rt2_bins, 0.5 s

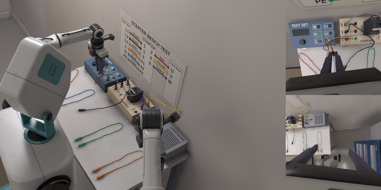R 385 -217 404, 22 17 -96, -13 -97 -20, 128. L 543 528 177, 9 1 -100, 14 -99 1, 13. Base. Camera -58 -731 1309, 43 59 -68, 85 -51 10

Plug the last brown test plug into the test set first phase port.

0 128 128 128 128 128 128 0 202 140 138 137 60 118 255 128 128 128
